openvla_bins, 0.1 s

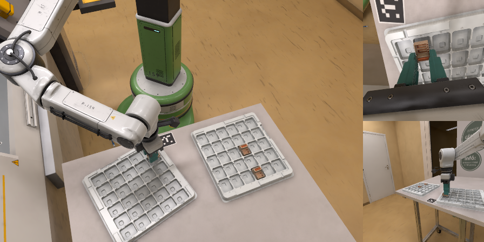R -100 108 906, 0 58 81, 58 67 -47, 25. Camera 856, 1 -58 -82

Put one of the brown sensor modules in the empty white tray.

128 130 130 128 128 128 1
